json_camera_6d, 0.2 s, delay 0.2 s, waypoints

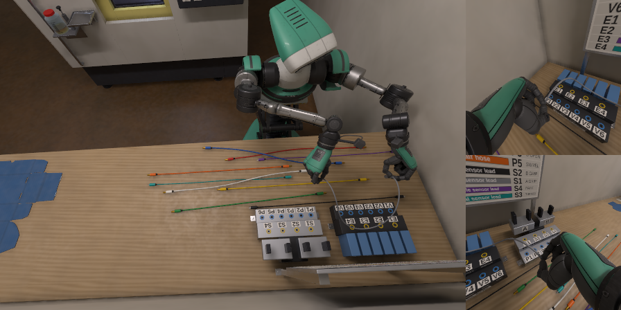R 331 94 833, 31 68 67, -76 60 -25, 0, tips 17 38 107, 19 52 108, 6 45 62, -10 43 56, -22 42 51. L 585 85 822, -19 73 65, -84 -46 28, 0, tips 18 -39 107, 19 -51 108, 7 -45 62, -10 -43 55, -22 -42 51. Base. Camera 1003, -5 -45 -89
{"right": {"position": [0.331, 0.094, 0.833], "rotation": [0.573, 0.426, -0.700, -0.758, 0.602, -0.253], "gripper": 0.000, "thumb": [0.017, 0.038, 0.107], "index": [0.019, 0.052, 0.108], "middle": [0.006, 0.045, 0.062], "ring": [-0.010, 0.043, 0.056], "little": [-0.022, 0.042, 0.051]}, "left": {"position": [0.585, 0.085, 0.822], "rotation": [-0.503, 0.500, -0.705, -0.844, -0.459, 0.277], "gripper": 0.000, "thumb": [0.018, -0.039, 0.107], "index": [0.019, -0.051, 0.108], "middle": [0.007, -0.045, 0.062], "ring": [-0.010, -0.043, 0.055], "little": [-0.022, -0.042, 0.051]}, "base": [0.000, 0.000, 0.000]}

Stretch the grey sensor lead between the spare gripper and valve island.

{"right": {"position": [0.323, 0.169, 0.831], "rotation": [0.612, 0.102, -0.784, -0.563, 0.753, -0.341], "gripper": 0.000, "thumb": [0.021, 0.060, 0.091], "index": [0.024, 0.032, 0.092], "middle": [0.006, 0.045, 0.063], "ring": [-0.010, 0.043, 0.056], "little": [-0.021, 0.041, 0.051]}, "left": {"position": [0.584, 0.214, 0.801], "rotation": [-0.510, 0.194, -0.838, -0.753, -0.571, 0.327], "gripper": 0.000, "thumb": [0.021, -0.061, 0.092], "index": [0.024, -0.032, 0.093], "middle": [0.007, -0.044, 0.063], "ring": [-0.010, -0.043, 0.055], "little": [-0.022, -0.042, 0.051]}, "base": [0.000, 0.000, 0.000]}
